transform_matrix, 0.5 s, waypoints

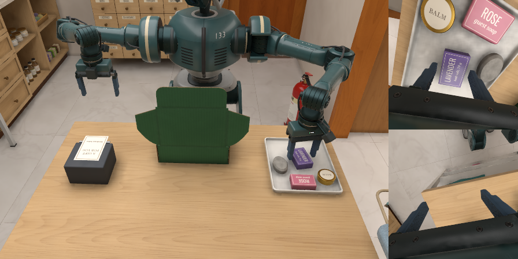R 311 -366 127, 0 0 -100, 0 100 0, 110. L 515 321 35, 0 0 -100, 19 -98 0, 65. Base. Camera 1289 39 742, -78 -6 -62, -6 100 -2
right matrix: -1.000 -0.001 0.000 0.311 -0.001 1.000 0.000 -0.366 0.000 0.000 -1.000 0.127; gripper: 0.110
left matrix: 0.981 0.194 0.001 0.515 0.194 -0.981 -0.001 0.321 0.001 0.001 -1.000 0.035; gripper: 0.065
base: 0.000 0.000 0.000

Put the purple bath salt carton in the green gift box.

right matrix: -1.000 -0.001 0.000 0.311 -0.001 1.000 0.000 -0.366 0.000 0.000 -1.000 0.128
left matrix: 0.981 0.194 0.002 0.516 0.194 -0.981 -0.001 0.321 0.002 0.001 -1.000 0.023; gripper: 0.042
